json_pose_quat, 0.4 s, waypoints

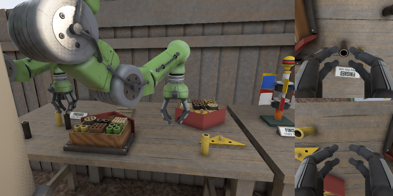R 359 -415 118, 1 2 -100, 22 98 2, 22, tips 19 -19 147, 18 19 147, -18 19 147, -18 -19 147. L 565 86 105, 0 0 -100, 22 97 0, 22, tips 18 19 147, 18 -19 147, -18 -19 146, -18 19 147. Base. Camera -292 -278 404, 96 -5 -29, -6 -100 -2
{"right": {"position": [0.359, -0.415, 0.118], "rotation": [0.002, 0.109, 0.994, 0.008], "gripper": 0.022, "thumb": [0.019, -0.019, 0.147], "index": [0.018, 0.019, 0.147], "middle": [-0.018, 0.019, 0.147], "ring": [-0.018, -0.019, 0.147]}, "left": {"position": [0.565, 0.086, 0.105], "rotation": [0.002, 0.113, 0.994, 0.000], "gripper": 0.022, "thumb": [0.018, 0.019, 0.147], "index": [0.018, -0.019, 0.147], "middle": [-0.018, -0.019, 0.146], "ring": [-0.018, 0.019, 0.147]}, "base": [0.000, 0.000, 0.000]}

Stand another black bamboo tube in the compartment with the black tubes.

{"right": {"position": [0.292, -0.517, 0.111], "rotation": [-0.001, 0.109, 0.994, 0.002], "gripper": 0.023, "index": [0.018, 0.019, 0.146], "middle": [-0.018, 0.018, 0.147]}}
